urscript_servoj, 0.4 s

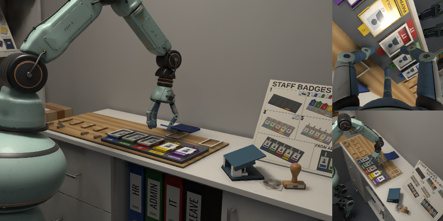R joints 20 34 99 -2 53 -135, 417 -176 82, -22 0 -97, -44 89 10, 66, tips 0 -41 147, 35 21 146, -36 21 146. Torso joints 281. Base. Camera -708 -1054 477, 78 58 -23, 60 -80 2
servoj([0.3453, 0.5912, 1.7199, -0.0392, 0.9190, -2.3571])
rq_move(136)
set_thumb([0.000, -0.041, 0.147])
set_index([0.035, 0.021, 0.146])
set_middle([-0.036, 0.021, 0.146])
set_torso([0.281])
set_base([0.000, 0.000, 0.0000])

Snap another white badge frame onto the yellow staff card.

servoj([0.2861, 0.8210, 1.2693, -0.0487, 1.1990, -2.3522])
rq_move(135)
set_thumb([0.000, -0.041, 0.146])
set_index([0.035, 0.021, 0.147])
